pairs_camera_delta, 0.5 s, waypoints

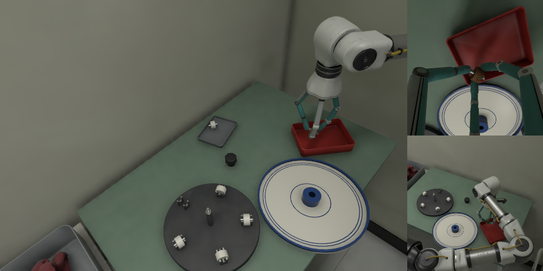R 328 -16 801, 10 70 71, 66 49 -57, 24, tips 0 -16 197, 18 8 199, -18 9 198. Base. Camera 667, -11 -70 -71

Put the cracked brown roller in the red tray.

position x=+45 y=-7 z=+22 rotation rx=+0.1 ry=+1.3 rz=+0.6 grip=-15 thumb thumb_x=+0 thumb_y=+4 thumb_z=-1 index index_x=-13 index_y=-4 index_z=-4 middle middle_x=+13 middle_y=-3 middle_z=-4 | base forward=+0 left=+0 turn_left=+0.0
